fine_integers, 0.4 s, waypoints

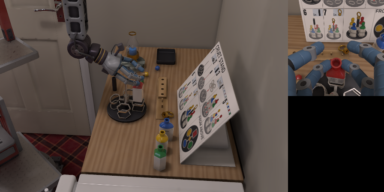R 536 458 179, 62 57 -54, 68 -73 0, 36, tips 18 -26 146, 18 26 147, -18 15 150, -18 -15 150. Base. Camera 1194 -200 827, -54 56 -62, 72 69 0
53631,45789,17927,-23139,-9052,-12694,3576,1842,-2597,14644,1842,2579,14654,-1842,1500,14997,-1842,-1485,14996,0,0,0

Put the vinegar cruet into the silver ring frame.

53628,45795,17505,-23127,-9058,-12689,3537,1842,-2552,14674,1842,2602,14660,-1842,-172,14410,-1842,251,14351,21,-28,0
